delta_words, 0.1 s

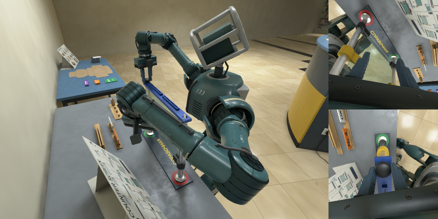R -95 330 858, 2 100 -1, 80 -1 60, 31. L -59 381 464, 12 90 41, -96 1 27, 56. Base. Camera 721, 0 52 85, 100 0 0

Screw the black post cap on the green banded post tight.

R left 2 up 1 near 1 cw 28 close 3 L near 1 B500500500
